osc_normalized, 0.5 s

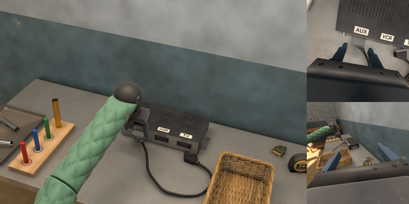R 771 -9 293, 39 92 -7, 91 -38 15, 110. L 790 700 88, 36 1 -93, 1 -100 -1, 62. Camera -182 301 976, 76 26 -59, 35 -94 3

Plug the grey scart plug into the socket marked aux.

[-0.002, -0.001, 0.003, 0.000, 0.000, 0.000, -1.00, -0.279, -0.010, 0.375, 0.002, -0.004, -0.002, -1.00]
